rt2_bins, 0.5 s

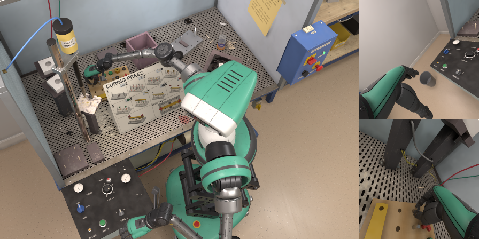R 578 -595 43, 5 -1 -100, 98 -20 5, 0, tips 15 36 124, 16 56 125, 7 43 69, -10 40 61, -21 40 55. L 410 314 254, 0 0 -100, -100 0 0, 96, tips 15 12 123, 21 -106 124, 4 -106 125, -13 -107 122, -28 -104 102. Base. Camera 366 724 1758, -12 -50 -86, -99 17 4

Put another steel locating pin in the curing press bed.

0 108 117 178 128 128 118 254 128 128 128 128 128 128 128 128 124 128 129 125 127 128 125 128 128 128 128 128 128 0 128 128 128 128 128 128 128 128 128 128 128 128 128 128 128 128 128 128
